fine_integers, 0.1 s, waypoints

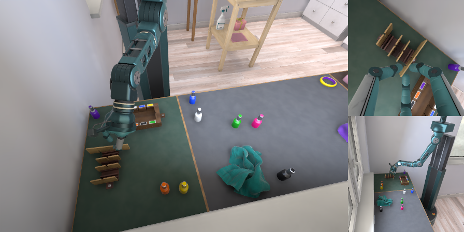R 346 -421 109, -16 -39 -91, -93 37 1, 19, tips 0 -18 152, 15 9 152, -15 9 152. Base. Camera 689 -418 622, -47 36 -80, 61 79 -1
34620,-42132,10898,15497,-22876,3327,1907,0,-1795,15215,1541,890,15227,-1538,888,15226,0,0,0

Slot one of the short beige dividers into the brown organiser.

34407,-45741,10204,14781,-23228,3274,1897,0,-1801,15214,1588,871,15240,-1587,870,15240,-5,0,-3
